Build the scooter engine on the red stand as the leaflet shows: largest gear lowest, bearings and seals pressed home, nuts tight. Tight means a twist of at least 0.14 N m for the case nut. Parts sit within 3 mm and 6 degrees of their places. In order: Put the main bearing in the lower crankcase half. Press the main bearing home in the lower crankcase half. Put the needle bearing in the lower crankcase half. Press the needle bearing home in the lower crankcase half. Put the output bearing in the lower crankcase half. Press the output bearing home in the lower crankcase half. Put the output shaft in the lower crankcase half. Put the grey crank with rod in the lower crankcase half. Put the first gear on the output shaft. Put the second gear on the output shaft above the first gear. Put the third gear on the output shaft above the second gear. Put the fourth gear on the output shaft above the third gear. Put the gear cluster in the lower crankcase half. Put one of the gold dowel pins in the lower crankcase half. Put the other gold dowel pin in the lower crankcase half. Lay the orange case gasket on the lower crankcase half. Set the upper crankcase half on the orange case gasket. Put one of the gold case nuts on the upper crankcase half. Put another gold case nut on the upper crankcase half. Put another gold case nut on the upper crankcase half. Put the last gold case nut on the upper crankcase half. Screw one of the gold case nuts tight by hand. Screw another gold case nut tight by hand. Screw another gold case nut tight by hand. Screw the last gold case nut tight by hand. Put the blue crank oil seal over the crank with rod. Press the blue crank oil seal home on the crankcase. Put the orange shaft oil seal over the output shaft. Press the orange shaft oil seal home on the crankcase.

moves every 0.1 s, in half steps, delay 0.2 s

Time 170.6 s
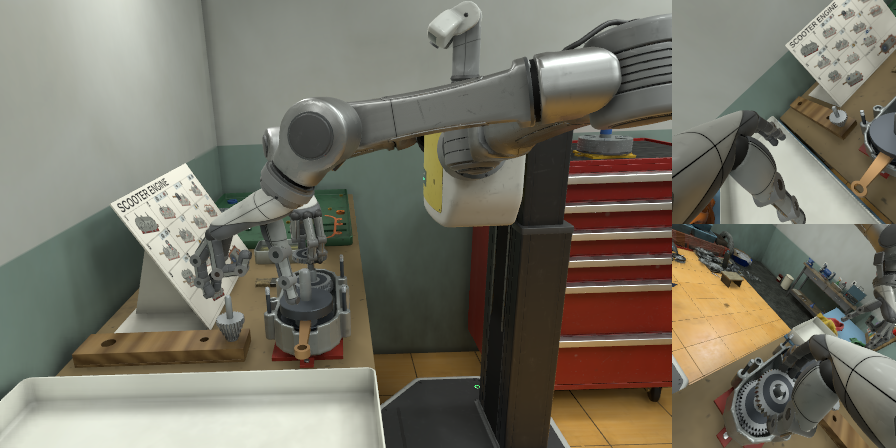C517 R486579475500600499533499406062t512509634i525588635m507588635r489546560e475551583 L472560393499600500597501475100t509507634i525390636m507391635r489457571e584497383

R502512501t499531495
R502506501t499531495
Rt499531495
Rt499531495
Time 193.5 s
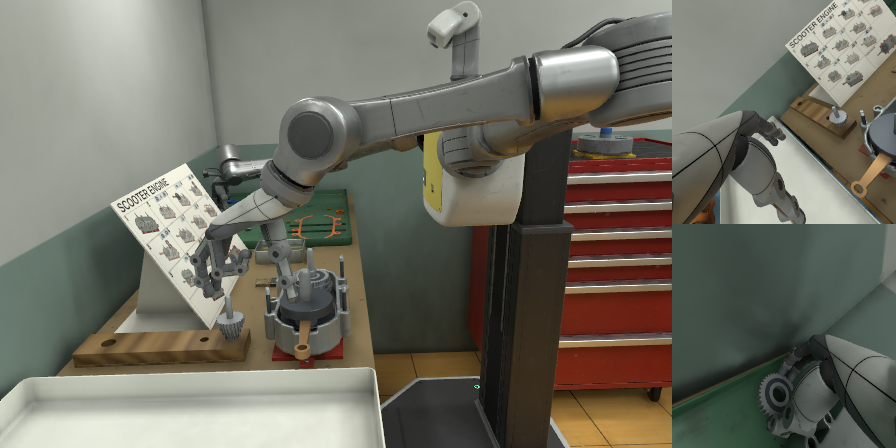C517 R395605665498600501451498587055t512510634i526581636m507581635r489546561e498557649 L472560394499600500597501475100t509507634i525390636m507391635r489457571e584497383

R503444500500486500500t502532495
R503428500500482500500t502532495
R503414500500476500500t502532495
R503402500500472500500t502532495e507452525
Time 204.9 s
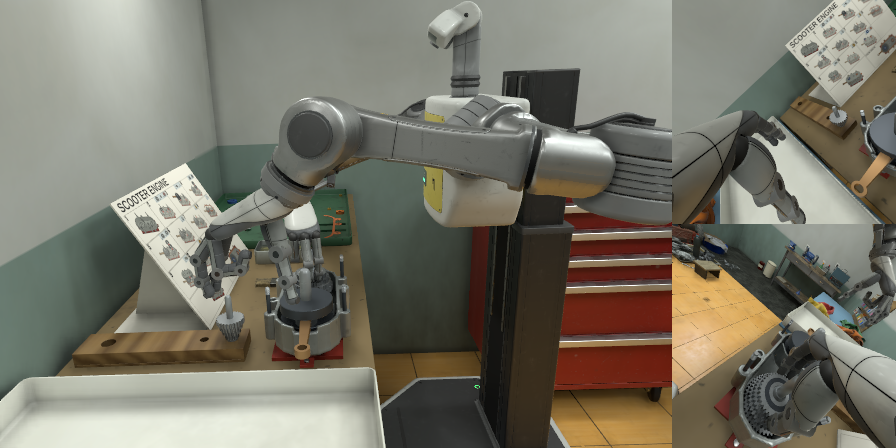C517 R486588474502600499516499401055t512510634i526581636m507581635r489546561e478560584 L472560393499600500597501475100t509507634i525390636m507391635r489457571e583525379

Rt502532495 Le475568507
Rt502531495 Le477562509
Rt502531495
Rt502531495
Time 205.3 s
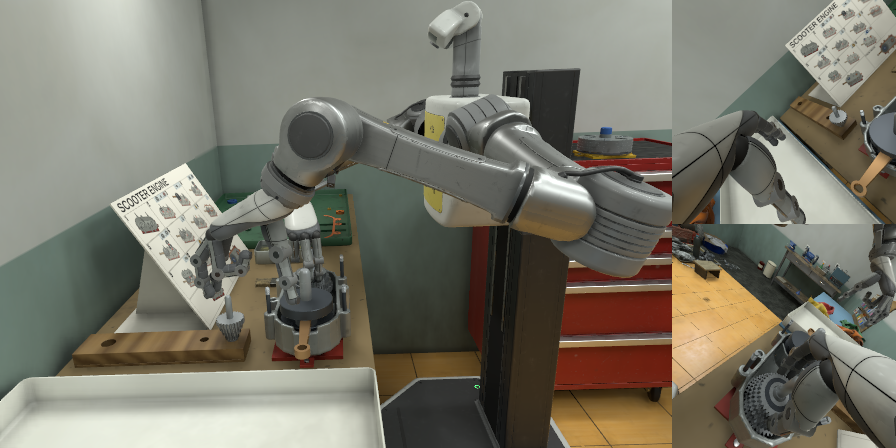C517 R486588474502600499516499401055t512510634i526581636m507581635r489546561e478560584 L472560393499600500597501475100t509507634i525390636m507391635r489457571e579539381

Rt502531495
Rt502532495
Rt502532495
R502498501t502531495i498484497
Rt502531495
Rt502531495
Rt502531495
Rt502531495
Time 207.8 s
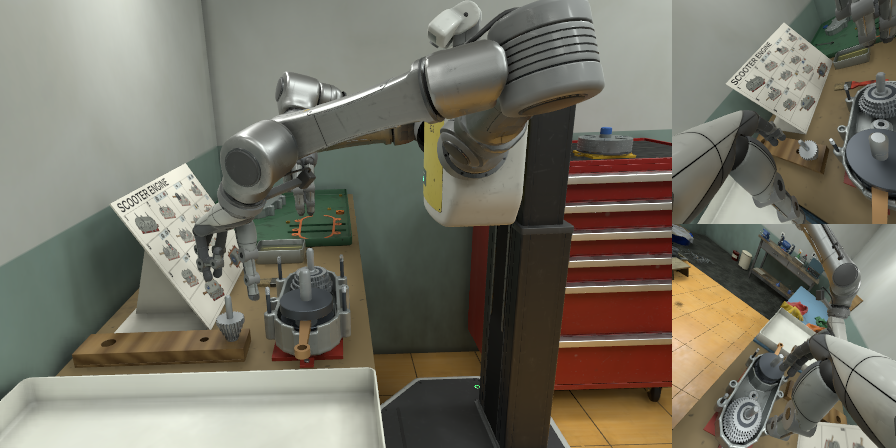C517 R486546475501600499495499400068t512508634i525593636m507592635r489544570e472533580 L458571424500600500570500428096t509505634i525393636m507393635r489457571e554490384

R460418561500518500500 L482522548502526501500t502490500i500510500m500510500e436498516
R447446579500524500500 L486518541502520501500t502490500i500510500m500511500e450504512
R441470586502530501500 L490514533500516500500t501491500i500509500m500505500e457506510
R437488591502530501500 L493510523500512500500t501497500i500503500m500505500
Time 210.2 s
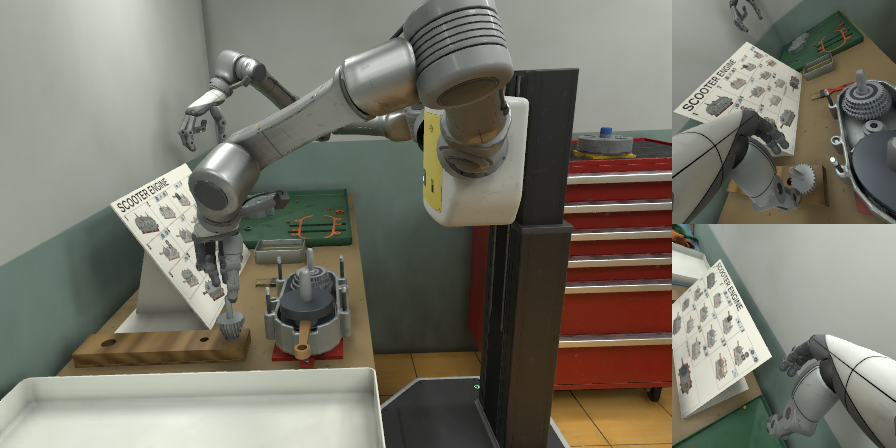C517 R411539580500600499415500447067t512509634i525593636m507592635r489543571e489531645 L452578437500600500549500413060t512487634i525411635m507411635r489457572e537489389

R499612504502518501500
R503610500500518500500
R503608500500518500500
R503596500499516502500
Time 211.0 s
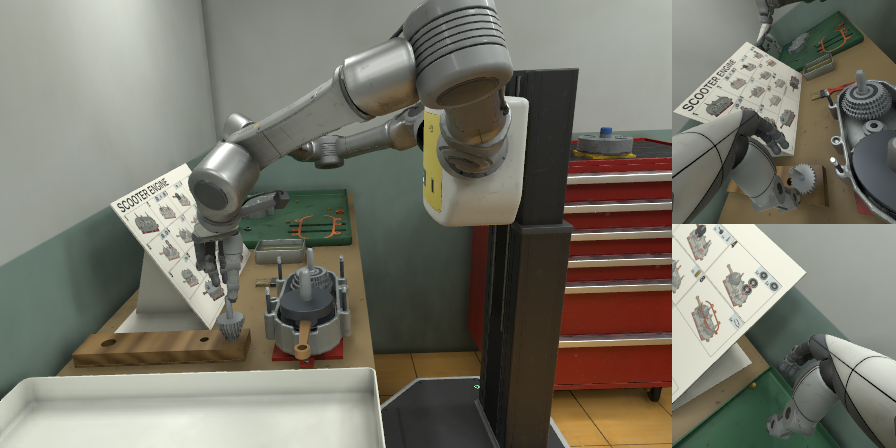C517 R409581582500600500405500468067t512509634i525593636m507592635r489543571e496556647 L452578437500600500549500413060t512487634i525411635m507411635r489457572e537489389

R503528500500504500500
R502514501
hold
hold
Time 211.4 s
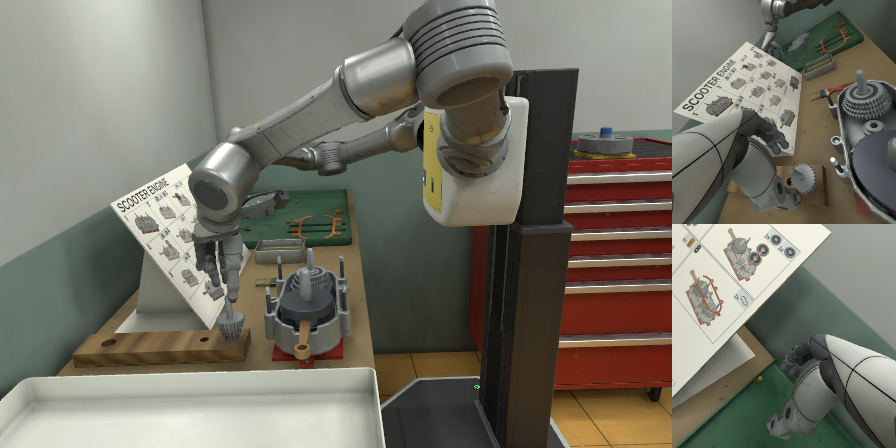C517 R409588581500600500404500472067t512509634i525593636m507592635r489543571e497560647 L452578437500600500549500413060t512487634i525411635m507411635r489457572e537489389

hold
L502510501
L501526498500502503500
L501538498
L502542501500500500500
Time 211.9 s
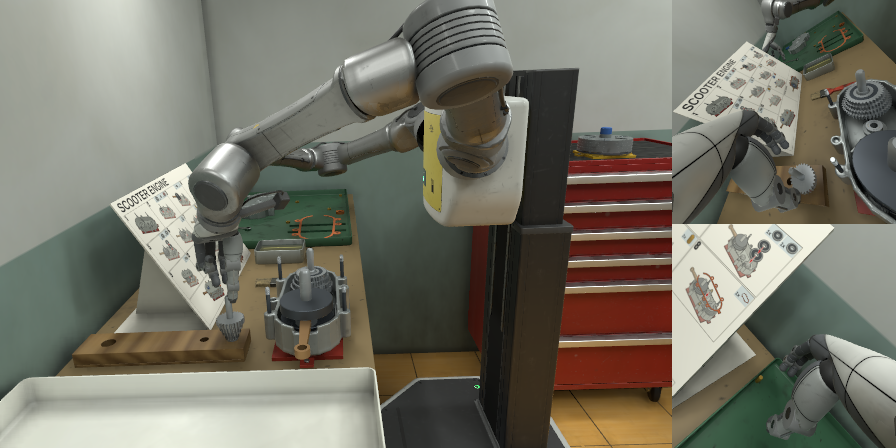C517 R409588581500600500404500472067t512509634i525593636m507592635r489543571e498560646 L452580437500600500549500413060t512487634i525411635m507411635r489457572e536490389

L503540503
L503536503
L502528501e478506507
L502522501
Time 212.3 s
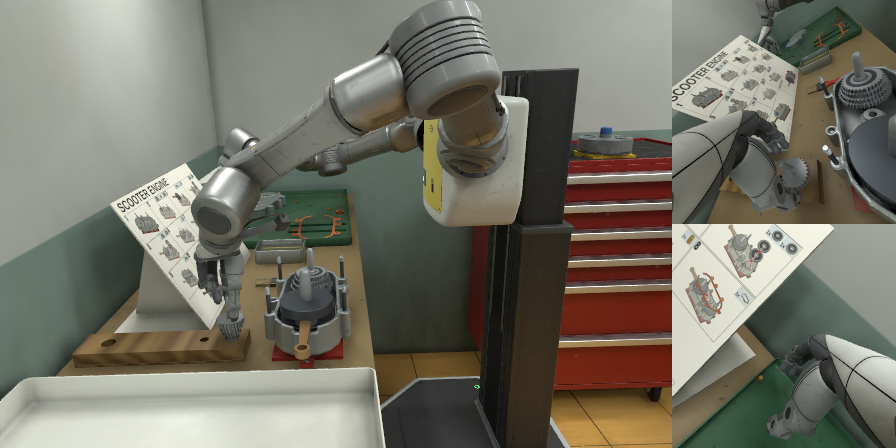C517 R409588581500600500404500472067t512509634i525593636m507592635r489543571e498560646 L452589437500600500549500413060t512487634i525411635m507411635r489457572e532492389

L502514501
L502510501t500498500i500502500m500501500
L502504501t501495500i500505500m500505500
hold
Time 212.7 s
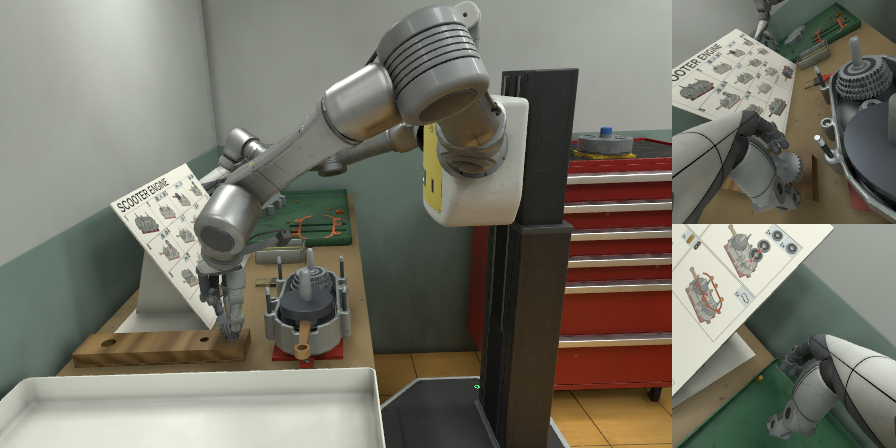C517 R409588581500600500404500472067t512509634i525593636m507592635r489543571e498560646 L452593437500600500549500413060t512487634i525411635m507411635r489457572e530493390

L504498501t501495500i500505500m500505500
Lt501496500i500505500m500505500
Li500505500m500505500
Lt501497500i500505500m500505500
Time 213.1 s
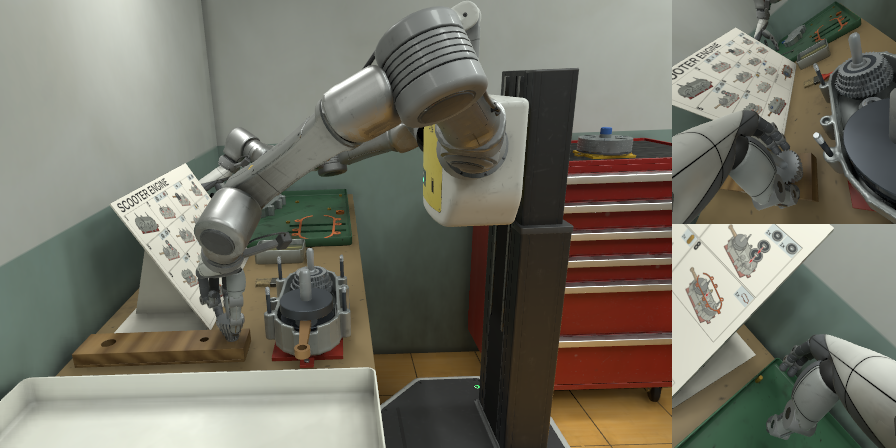C517 R409588581500600500404500472067t512509634i525593636m507592635r489543571e498560646 L452594437500600500549500413049t513482634i525417635m507416635r489457572e530493390

Lt500501500i500505500m500499500
Lt501487498i500506499m500506498r500500498
Lt502472493i499512497m500513496r500500497
Lt504461487i498518495m499518494r500500497
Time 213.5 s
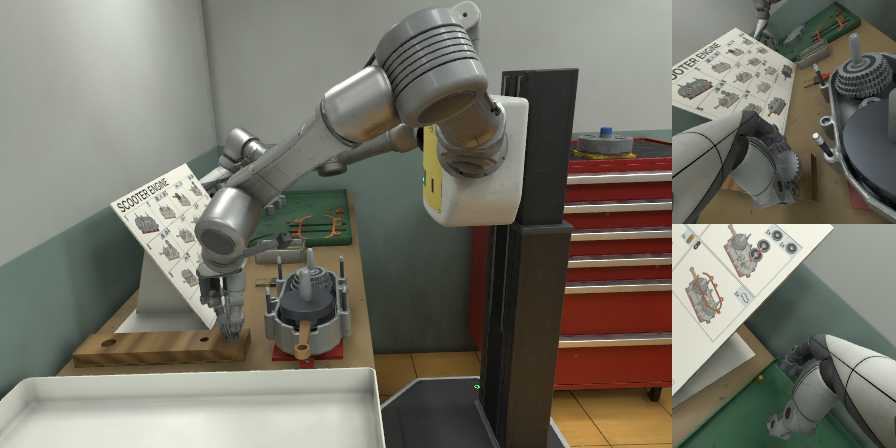C517 R409588581500600500404500472067t512509634i525593636m507592635r489543571e498560646 L452594437500600500549500413043t514480634i526422636m507420635r489457571e530493390

Lt504462488r500500497e497510497
Lt504462487i498520494m499519493r500500497e502522491
Lt504462487m500519494r500500497e510534485
Lt504462487r500500497e512540484
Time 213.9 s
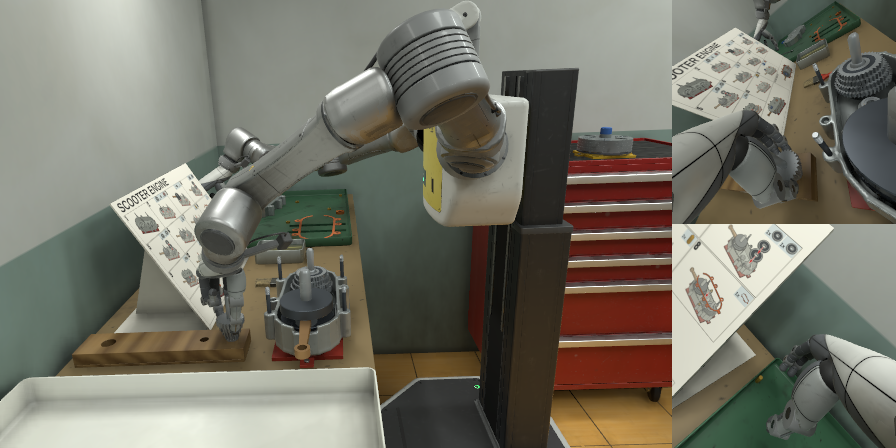C517 R409588581500600500404500472067t512509634i525593636m507592635r489543571e498560646 L452594437500600500549500413039t514477634i526422635m506421635r489456567e531495389

Lt504462487i497520495r500499497e512540484
Lt504462487r500499497e510538485
Lt504462487r500499497e509538487
Lt504462487r500499498e508540488
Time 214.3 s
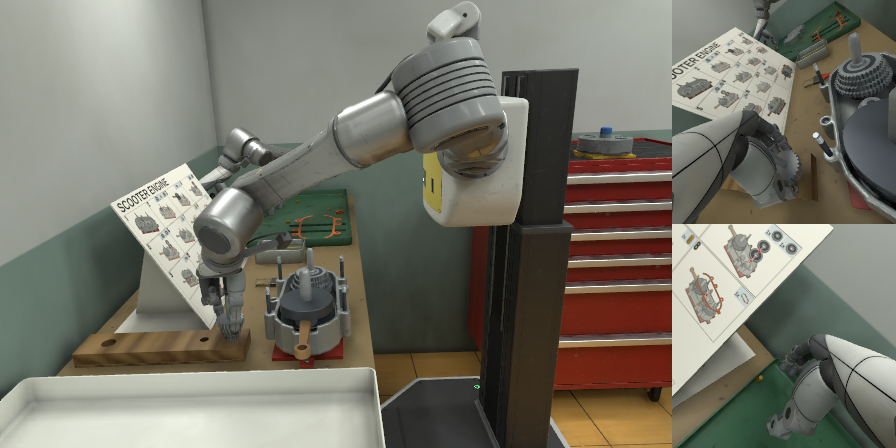C517 R409588581500600500404500472067t512509634i525593636m507592635r489543571e497560646 L452594437500600500549500413039t514478634i527423635m506422635r489456563e534501386

Lt504462487e506540490
Lt504462487r500498499e509540489
Lt504461487e505542491
Lt504461487e504542493
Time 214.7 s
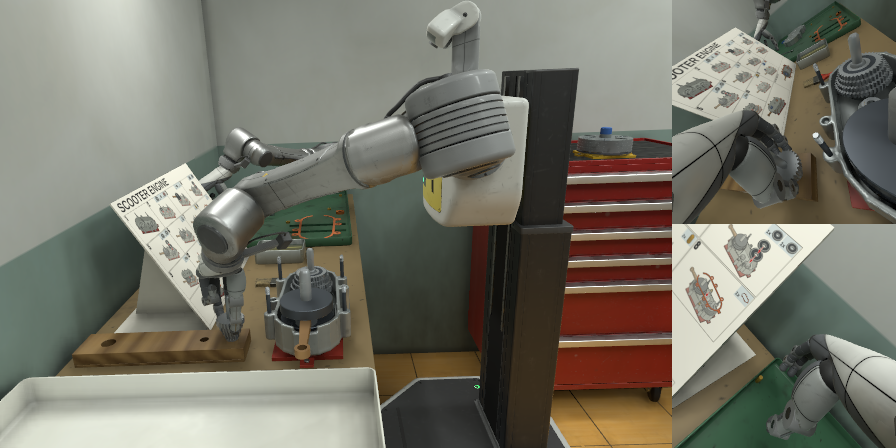C517 R409588581500600500404500472067t512509634i525593636m507592635r489543571e498560646 L452594437500600500549500413039t514478634i526423635m506422635r489455561e537508383

Lt504462486i497520494e507544492
Lt504462486e507548492
Lt504462486e505552494
Lt504462487e504554495
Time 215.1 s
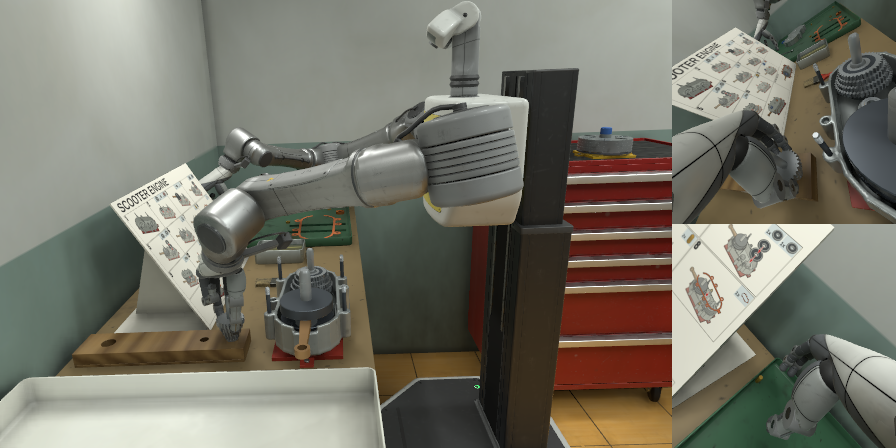C517 R409588581500600500404500472067t512509634i525593636m507592635r489543571e498560646 L452594437500600500549500413039t514477634i526423635m506422635r489453560e540519380

Re498502499 Lt504462487e504562498
Re498498499 L500498503t504462487e504568498
Lt504462487e504574501
Lt504462487e500576506
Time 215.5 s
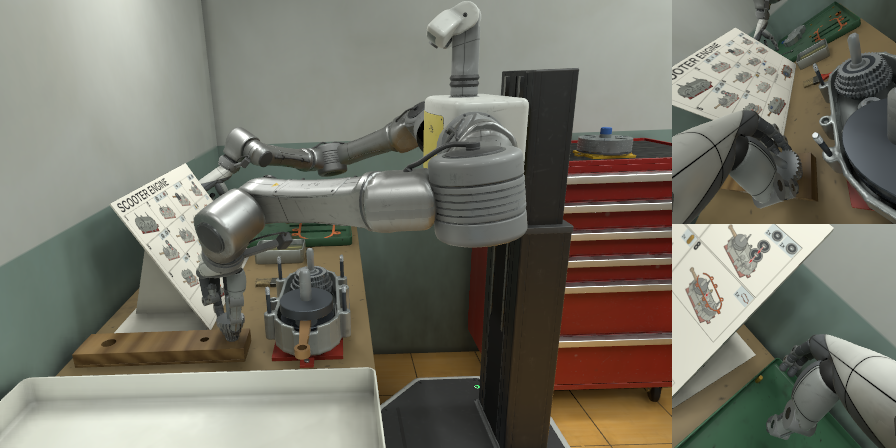C517 R409588581500600500404500472067t512509634i525593636m507592635r489543571e498560647 L452594437500600500549500413039t514477634i526423635m506422635r489453560e541527379

L502498501t504462487
Lt504462487
Lt503462487
Lt503462487
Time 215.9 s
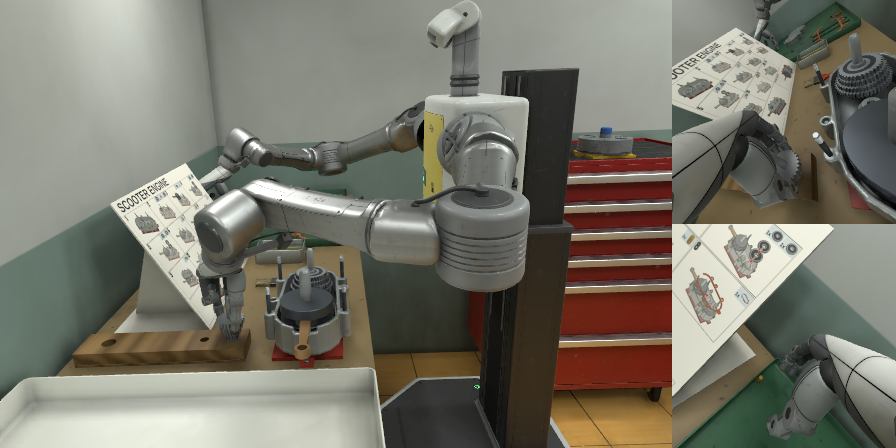C517 R409588581500600500404500472067t512509634i525593636m507592635r489543571e498560647 L452594436500600500549500413039t514477634i526423635m506422635r489453560e543539380

Lt503462487
L503492503t503462487
L503478503t503462487
L502462501500502500500t503462487
L502450501500506500500t503462487
L502444501500514500500t503462487
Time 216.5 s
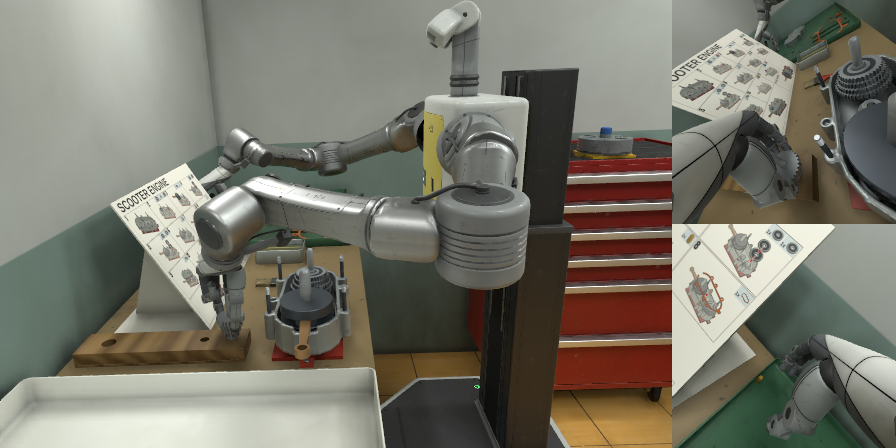C517 R409588581500600500404500472067t512509634i525593636m507592635r489543571e498560647 L452592437500600500549500413039t514477634i526423635m506422635r489453560e543539380

L502442501500526500500t503462487
L503442503500534500500t503462487
L503442503500538500500t503462487
L506442505500540500500t503462487
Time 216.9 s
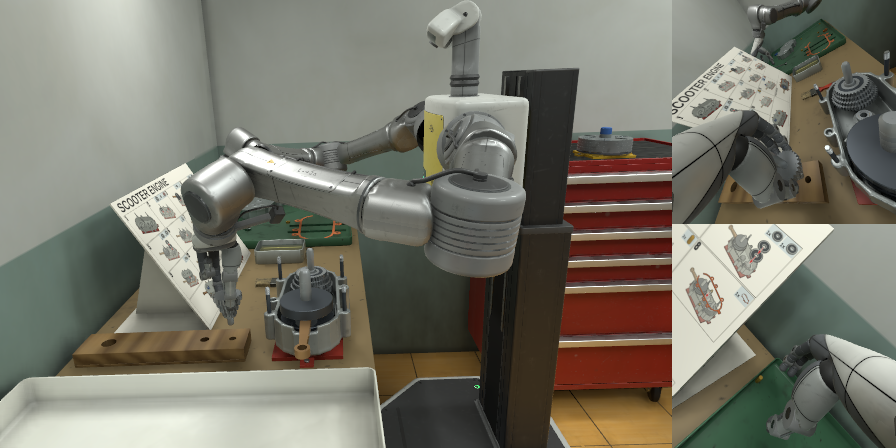C517 R409588581500600500404500472067t512509634i525593636m507592635r489543571e498560647 L452580436500600500533500406039t514477634i526423635m506422635r489453560e539535380

L511446509500540500500t503462487
L519454514500540500500t503462487i497521494
L527462521498538499500t503462487
L530470523498538499500t503462487
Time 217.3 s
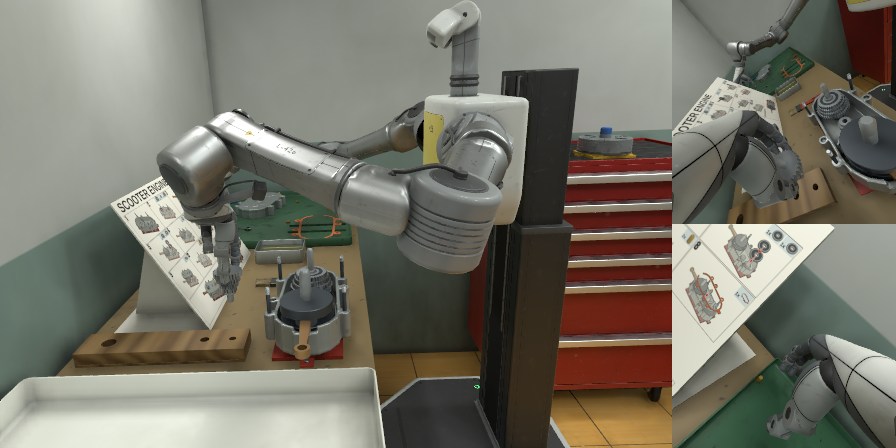C517 R409588581500600500404500472067t512509634i525593636m507592635r489543571e498560647 L454570438499600500505500400039t514477634i526423635m506422635r489453560e533534383

L530478523500538500500t503462487
L531482522500540500500t503462487
L534486525498540499500t503462487
L537490527498538499500t503462487
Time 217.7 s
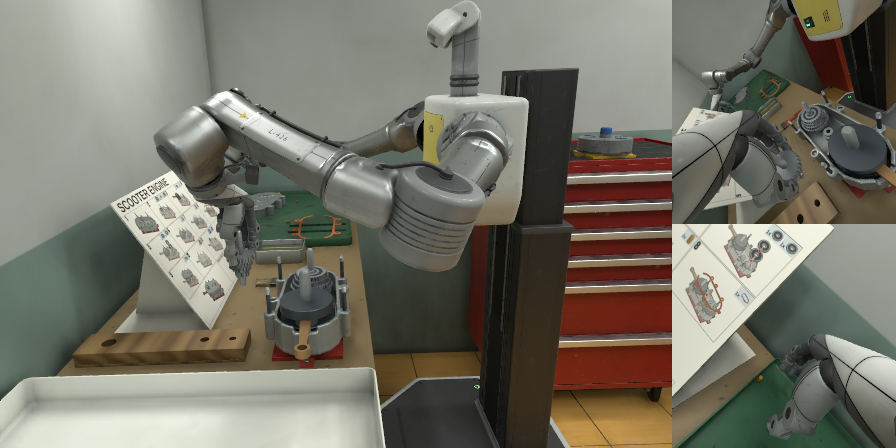C517 R409588581500600500404500472067t512509634i525593636m507592635r489543571e498560647 L459566442499600500481500402039t514477634i526423635m506422635r489453560e529534384

L540492530501538498500t503462487
L542494531501538498500t503462487
L545494534500538500500t503462487
L546496535500538500500t503462487
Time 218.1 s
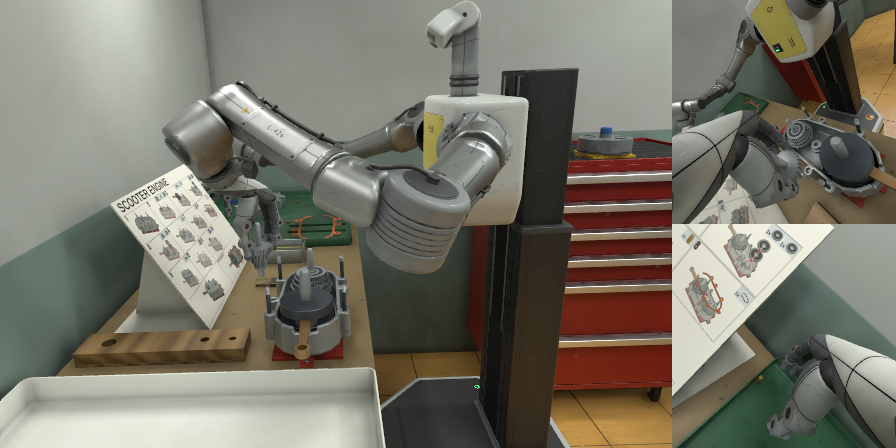C517 R409588581500600500404500472067t512509634i525593636m507592635r489543571e498560647 L467564447499600500454500411039t514477634i526423635m506422635r489453560e526535386

L548496534500540500500t503462487e480502511
L545496531498540499500t503462487e478486510
L539496528498538499500t503462487i496521494e478482510
L531496525501538498500t503462487m500518494e475478510
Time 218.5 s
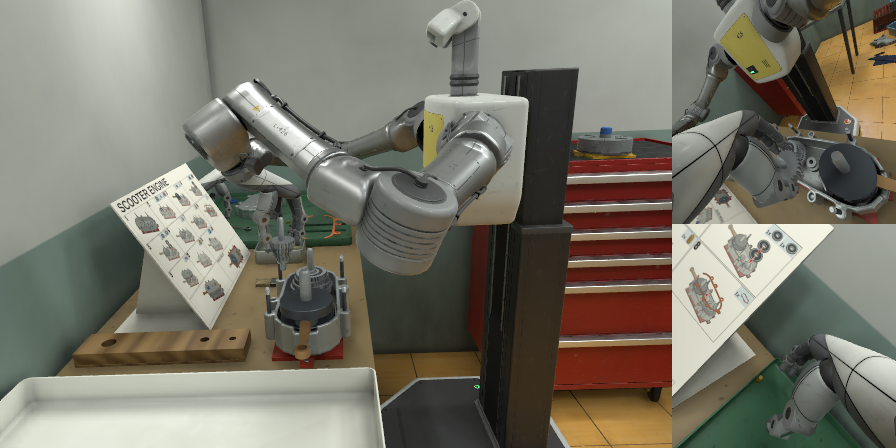C517 R409588581500600500404500472067t512509634i525593636m507592635r489543571e498560647 L477564454499600500428499430039t514477634i526423635m506422635r489453560e522535388

L525498520501536498500t503462487e474474515
L522504517500534500500t503462487e478480510
L525510517500528500500t503462487e482490511
L525522517501524498500t503462487e485510508
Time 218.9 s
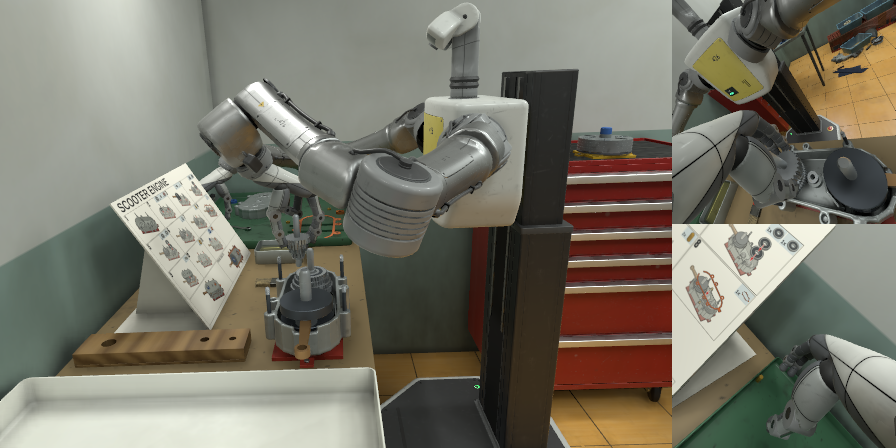C517 R409588581500600500404500472067t512509634i525593636m507592635r489543571e497560647 L482565458500600500414500449039t514477634i525422635m506421635r489453560e519531389

R502494501 L516524512500518500500t503462487e486508509
L510524506500514500500t503462487e490504505
L503512503500510500500t503462487e493492502
L504508501t503462487e495496503
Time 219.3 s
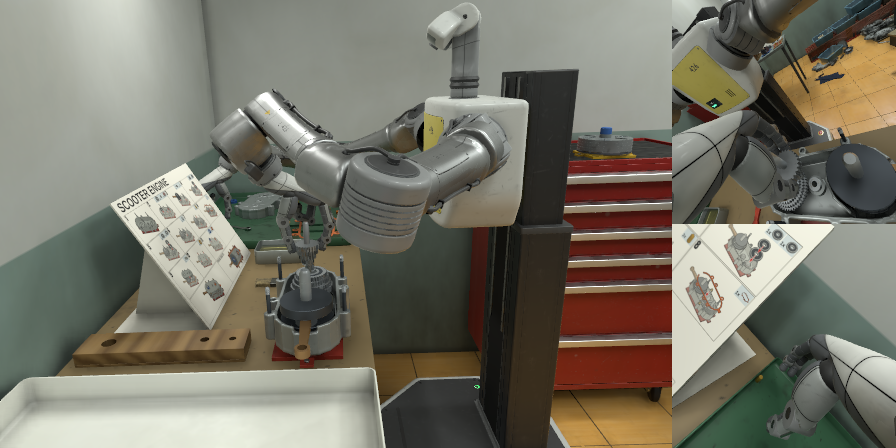C517 R409588582500600500404500472067t512509634i525593636m507592635r489543571e497560647 L486570461500600500406500465039t514477634i525422635m506421635r489453560e516530391

L502498501500502500500t503462487e496496502
Lt503462487e496502502
Lt502462487
Lt502462487
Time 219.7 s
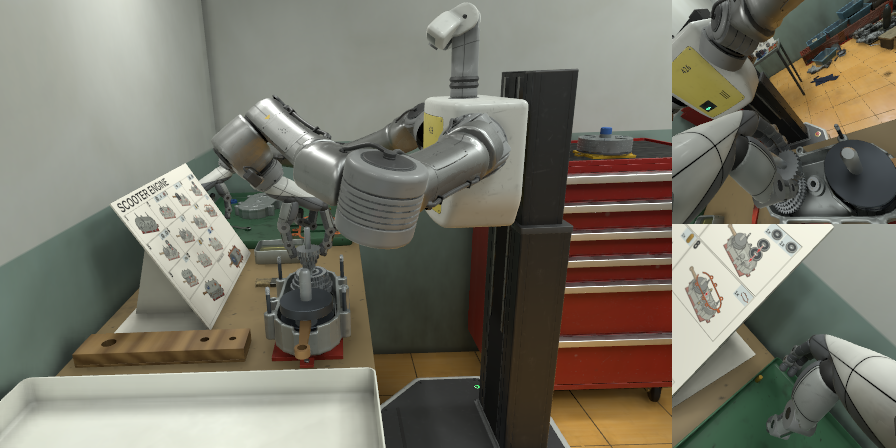C517 R409588582500600500404500472067t512509634i525593636m507592635r489543571e497560647 L486571461500600500405500467039t514477634i525422635m506421635r489453560e516530391

Lt502462487
Lt502462487
Lt502462487
Lt502462487
Lt502462487
Lt502462487
L502502501t502462487
L502514501499500502500t502462487
L503528500500500503500t502462487
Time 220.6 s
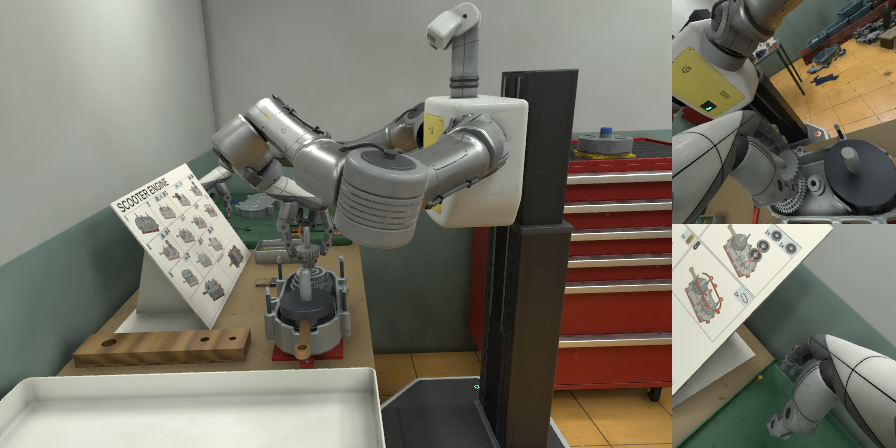C517 R409588582500600500404500472067t512509634i525593636m507592635r489543571e497560647 L486572461500600500406500467039t514477634i525422635m506421635r489453560e516530391

L503536500t502462487
L503536500t502462487
L502530501t501462487
L502524501t501462487
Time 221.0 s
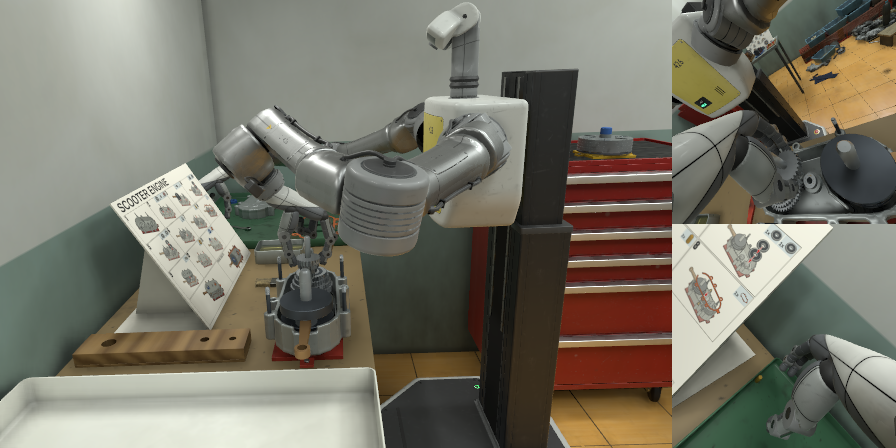C517 R409588582500600500404500472067t512509634i525593636m507592635r489543571e497560647 L486579461499600500406499467039t514477634i525422635m506421635r489453560e516534391

L502516501t501462487
L504508501t501462487
Lt501462487
Lt501462487
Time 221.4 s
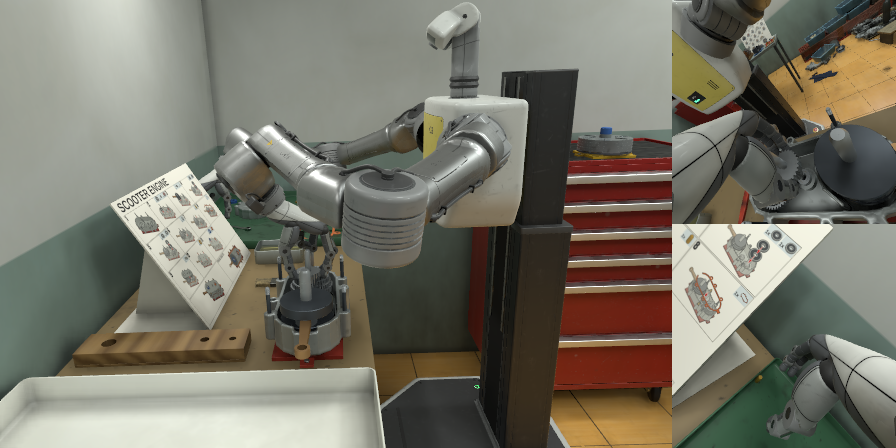C517 R409588582500600500404500472067t512509634i525593636m507592635r489543571e497560647 L486584461499600501406499467039t514477634i525422635m506421635r489453560e517536391

L502496501t501462487
Lt501462487
Lt501462487
Lt501462487i498521494
Lt501462487
Lt501462487
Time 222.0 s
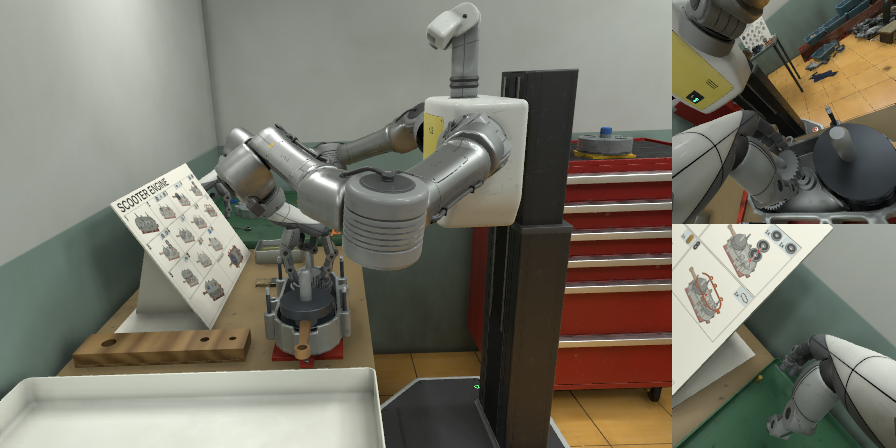C517 R409588582500600500404500472067t512509634i525593636m507592635r489543571e497560647 L486584461499600500406499467039t514477634i525422635m506421635r489453560e517536391

Lt501462487
Lt501462487
L503498500t501462487
L503502500t500462487
L502506501t500462487
L502508501t500462487
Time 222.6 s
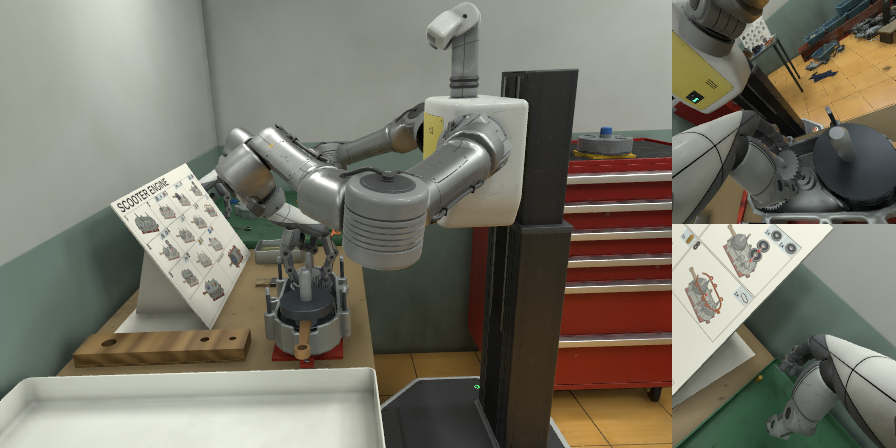C517 R409588582500600500404500472067t512509634i525593636m507592635r489543571e497560647 L486585461499600500406499467039t514477634i526422635m507421635r489453560e517536391

L502508501t500462487m500518494
L503508500t500462487
L503510500t500462487
L501508498t500462487
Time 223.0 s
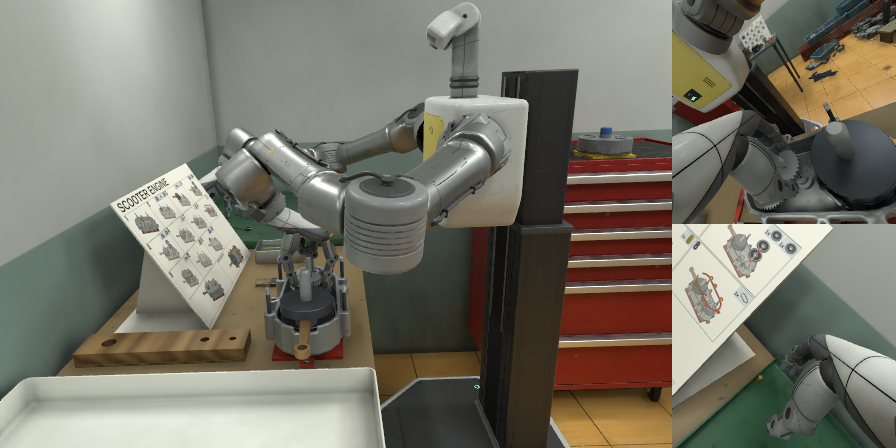C517 R409588582500600500404500472067t512509634i525593636m507592635r489543571e497560647 L486587461499600500405499467039t514477634i526422635m507421635r489453560e517538391

L502508501t500462487m500518494
L502506501t500462487
L502506501t500462487
Lt500462487
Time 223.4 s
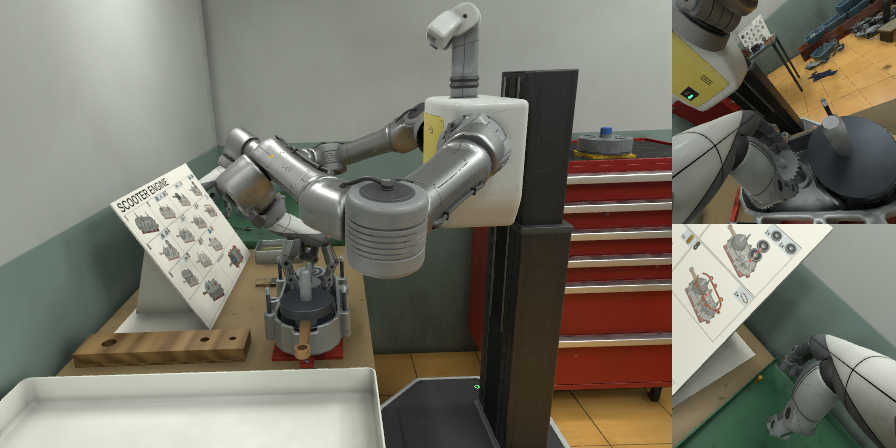C517 R409588582500600500404500472067t512509634i525593636m507592635r489543571e497560647 L486590461499600501405499467039t514477634i526422635m507421635r489453560e517540391

L503496500t500462487
Lt500462487
Lt500462487
Lt500462487
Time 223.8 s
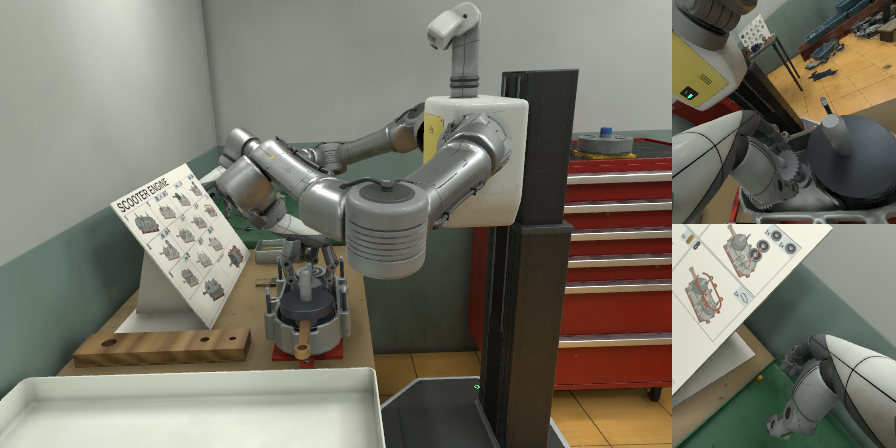C517 R409588582500600500404500472067t512509634i525593636m507592635r489543571e497560647 L486590461499600501405499467039t514477634i526422635m507421635r489453560e517540391

Lt500462487
Lt500462487
Lt500462487
Rt500499500i500502500m499497499 Lt500462487
Rt499494501i497508501m498479491 Lt500462487
Rt498487501i494514500m498462472 Lt500462487
Rt498484499i493515498m500463457 Lt500462487
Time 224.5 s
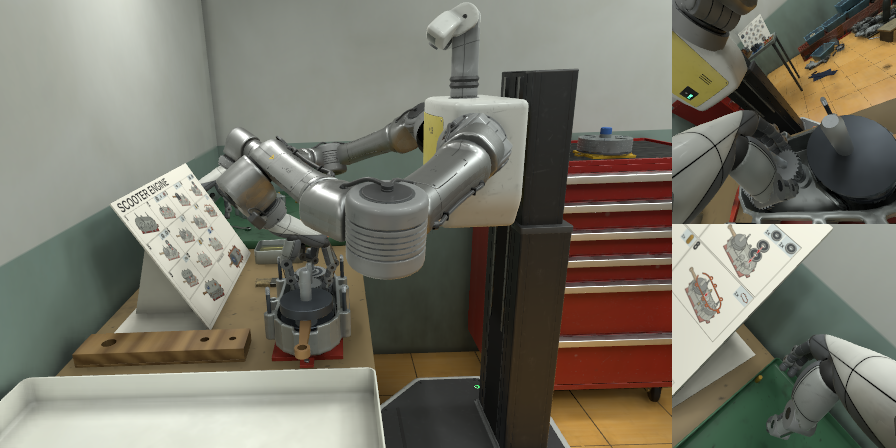C517 R409588582500600500404500472067t511507634i525597636m506584632r489543571e497560647 L486590461499600501406499467039t514477634i526422635m507421635r489453560e517540391

Rt498489498i494510498m504479459 Lt500462487
Rm501494480 Lt500462487
Rm500498492 Lt500462487
Rm500500496 Lt500462486
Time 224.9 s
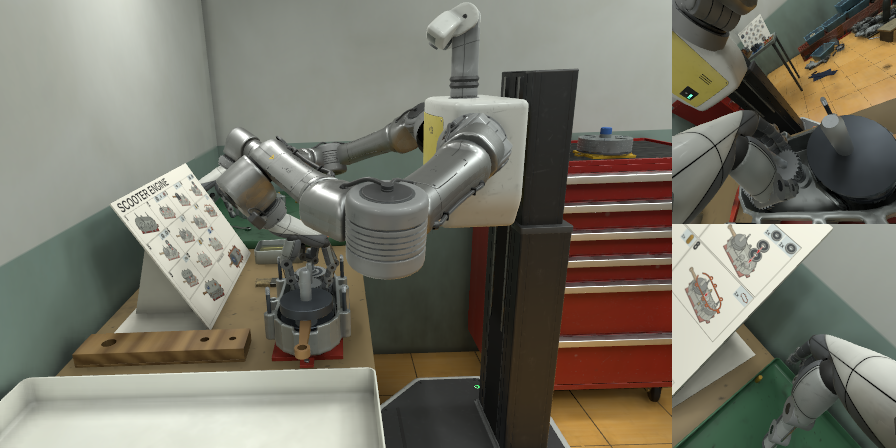C517 R409588582500600500404500472072t509491633i517612635m507547585r489543571e497560647 L486590461499600501406499467039t514477634i526422635m507421635r489453560e517540391

Rm500500496 L500500500t500467490i497518495m500515495
R497500497497504500500 Lt499486497i499508498m500507498
R491504492493508499500 L501498498t500501500i500499500m500500501
R485510487487512497500 L501482498m500499500
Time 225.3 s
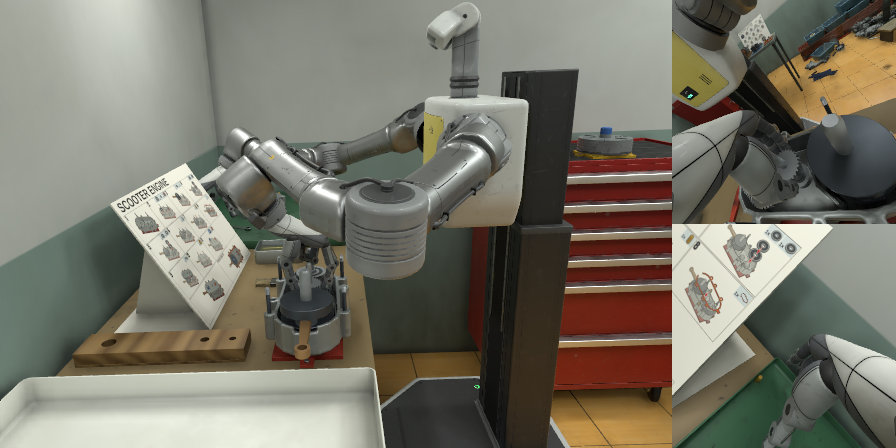C517 R409588581500600499404500473072t509490633i516610635m507547581r489543571e497560646 L486590461499600501405499467040t514478634i526422635m507421635r489453560e517540391

R483514486483516498500 L502460501
R486516488481518497500 L502450501500490500500t500500499i500499500m500500499
R491514492481518497500t500503500i500499500 L504454501500478500500t500502500i500498500m500498500r500501501
R494508495487514499500t501506501i500496501 L503452500500468500500t499505500i500494500m500494500r500502505
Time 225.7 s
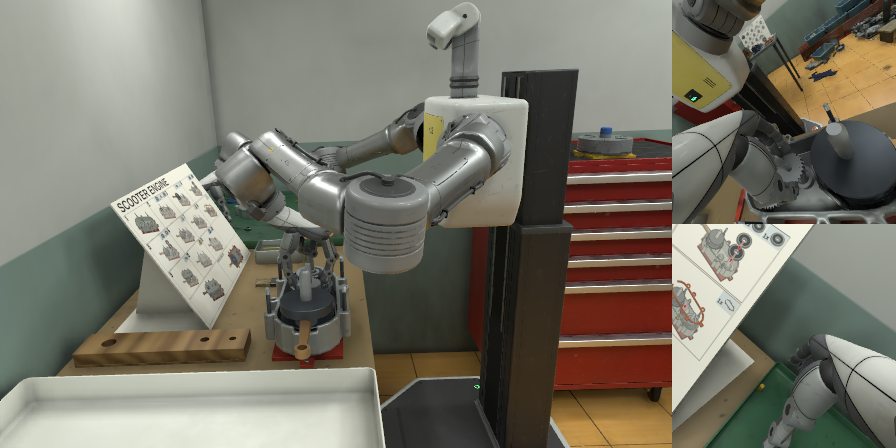C517 R405591578501599490402499481072t509490633i516610635m507547580r489543571e496563644 L486585461499600501406499467042t514479634i526421635m507420635r489453560e517538391

R498504496492508501500t502508500i500494500 L502446501500462500500t499507500i500492500m500491500r500503507
R500502497t502509500i500494499 L502440501501460498500t499505500m500494500r500502507
R498502499497504500500t502510500i500494499 L501438498501462498500m500498500r500501505
R498502499497504500500t502510500i500493499 L501438490500462500500r500500504
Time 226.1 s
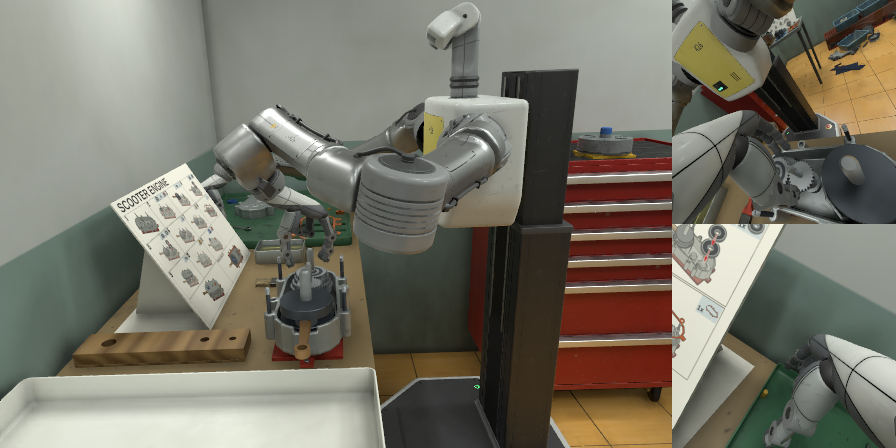C517 R404592577501598481401499490060t510498634i516603636m507547580r489543571e497567642 L486574461499600500416499445055t513485634i526414636m507412635r489456566e521531388

R500502500497504500500t502510500i500491500 L499442480500462500500
R500502500497504500500t502510500i500490500 L498448466500462500500
R500502500497502500500t502511500i500490500 L497456455501460498500
R501502498497502500500t502510500i500490500 L496470456500460500500
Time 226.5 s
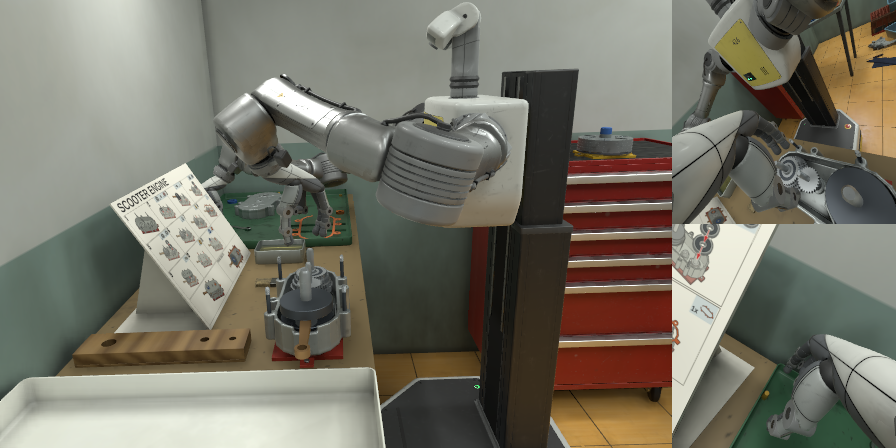C517 R403593577501598479400499492042t512511634i517592635m507547580r489543571e497568641 L485562458499600500435499424058t513486634i526412635m507412635r489456571e529521384

R500500500497502500500t501509500i499489500 L495482464500462500500
R500500500t501507500i500489500 L496490468500462500500
R500500500498502499500t501506500i500489500 L498492469500462500500
R500500500t501507501i500495500 L498494469500462500500
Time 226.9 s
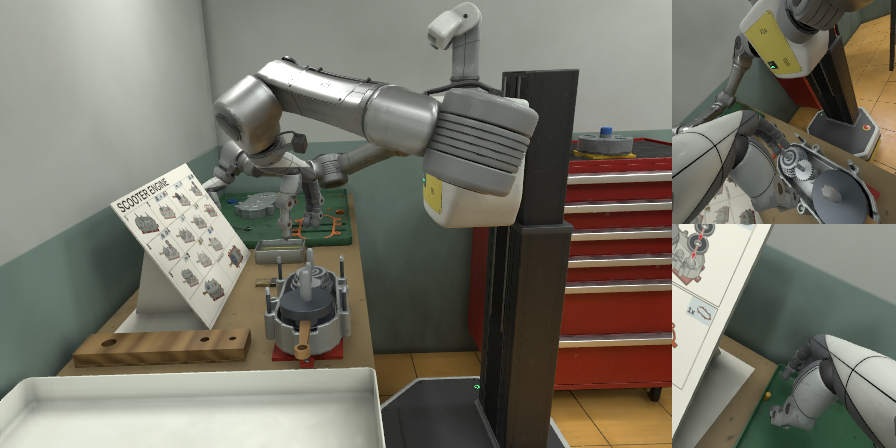C517 R403594576501597477400499494021t514524634i516577636m507547580r489543571e497569641 L484556448500600500463500407058t513486634i526412635m507412635r489456571e544511380

R502500501497502500500t500499500i500497499 L498494466500462500500
R502500501t500508498i501489497m500500498r500500499 L497496463499462502500
R502500501t501502500i500498500m500501500r500500501 L497496460499462502500
R500500500500502500500t500505499i500498500m500500501r501500500 L495496454499462502500
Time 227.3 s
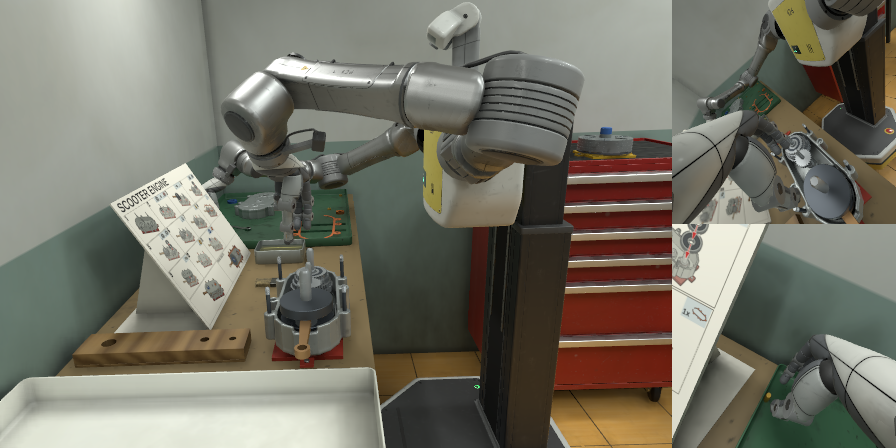C517 R403594576501597476400500495014t515528634i517570635m507547580r489543571e497569640 L483555442500600500486500401058t513486634i526412635m507412635r489456571e553505380

R500500500498502499500t501514497i502490497m500500498r500500498 L495498448502462501500
R502500501t500500501i499502501m500500501r500500501 L495498445500460500500
R503500500m500500501r500500501 L495498445499460502500
R503500500499502502500 L495496445499462502500
